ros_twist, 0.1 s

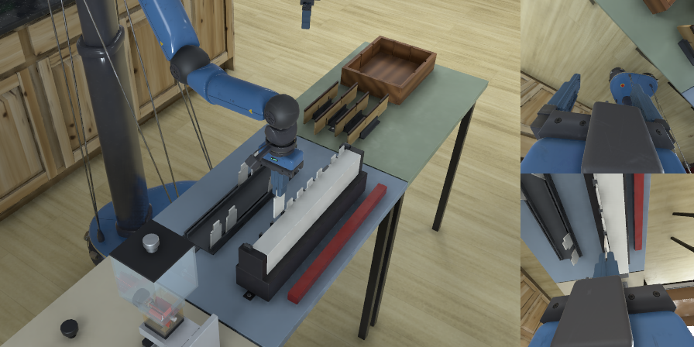R 484 -559 234, 0 0 -100, 87 -49 0, 3. L 501 395 202, 0 0 -100, 0 -100 0, 94. Base. Camera 552 -1627 1202, -8 75 -65, 99 11 0

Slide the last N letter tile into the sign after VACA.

right_twist: {linear: {x: 0.007, y: -0.004, z: -0.041}, angular: {x: 0.00, y: 0.00, z: 0.00}}
right_gripper: {position: 0.000}
left_twist: {linear: {x: 0.000, y: 0.000, z: 0.000}, angular: {x: 0.00, y: 0.00, z: 0.00}}
left_gripper: {position: 0.094}
cmd_vel: {linear: {x: 0.000, y: 0.000}, angular: {z: 0.00}}
